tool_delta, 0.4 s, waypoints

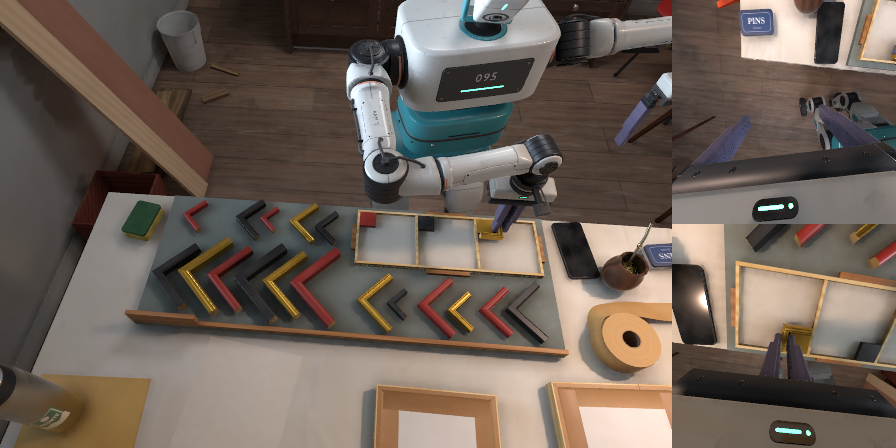R 389 922 564, 0 100 0, -100 0 8, 11. L 706 764 705, 0 100 0, -99 0 -17, 128. Base. Camera 975, -1 85 53, 100 1 0

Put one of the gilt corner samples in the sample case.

R496504506500500500498 L500500500
